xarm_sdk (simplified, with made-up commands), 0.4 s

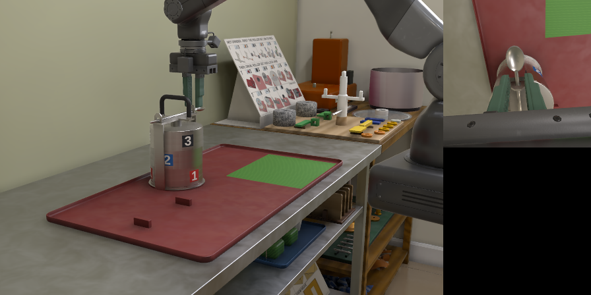R 647 114 191, 0 0 -100, -98 -18 0, 20. Base. Camera -274 1073 406, 63 -73 -24, -76 -65 0
arm.set_servo_cartesian([646.9, 114.4, 191.2, -179.9, -0.1, -79.6])
arm.set_gripper_position(154)
base.move(0.0, 0.0, 0.0)

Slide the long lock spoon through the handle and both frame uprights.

arm.set_servo_cartesian([635.4, 68.8, 246.7, -179.9, -0.1, -79.6])
arm.set_gripper_position(463)
base.move(-0.1, 0.0, 0.0)
